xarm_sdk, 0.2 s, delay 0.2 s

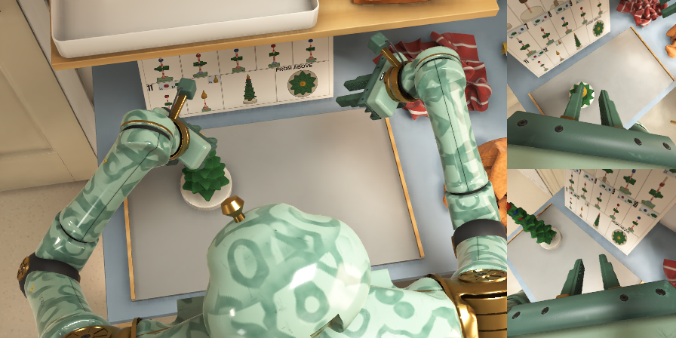R 522 -200 256, 37 53 -76, 82 -57 0, 27. L 458 77 283, 38 -39 -84, -74 -67 -2, 27. Base. Camera -66 71 1333, 39 -6 -92, -15 -99 0
right.set_servo_cartesian([522.0, -200.2, 255.7, -179.7, -40.1, 54.8])
right.set_gripper_position(208)
left.set_servo_cartesian([457.9, 77.3, 283.3, -178.5, -32.7, -48.7])
left.set_gripper_position(209)
base.move(0.0, 0.0, 0.0)

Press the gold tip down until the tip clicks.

right.set_servo_cartesian([523.2, -200.2, 256.1, -179.8, -40.1, 54.8])
left.set_servo_cartesian([471.4, 87.2, 281.1, -180.0, -33.5, -47.9])
left.set_gripper_position(207)
